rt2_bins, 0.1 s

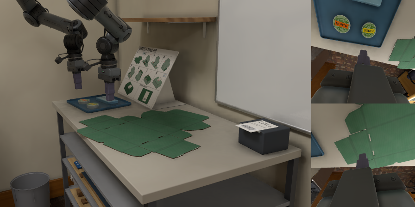R 353 -206 112, 0 0 -100, 14 -99 0, 0. L 313 87 111, 2 -10 -99, 14 -99 10, 0. Base. Camera -124 -1406 422, 48 84 -25, 87 -50 -1

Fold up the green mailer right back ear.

0 128 128 128 128 128 128 255 128 128 128 128 128 128 255 132 107 130
